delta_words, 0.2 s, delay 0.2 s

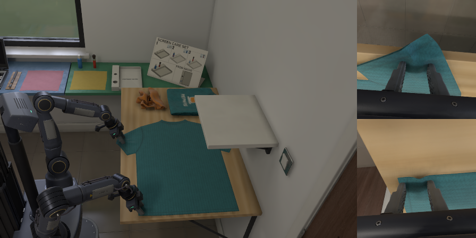R -59 1355 920, 42 90 5, -13 0 99, 35. L -206 1355 1384, 42 91 6, -13 0 99, 36. Base. Camera 2172, 6 64 76, 100 -9 0

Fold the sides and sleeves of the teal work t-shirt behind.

R down 2 away 3 tipaway 0 close 9 L down 2 near 3 tipaway 0 close 10
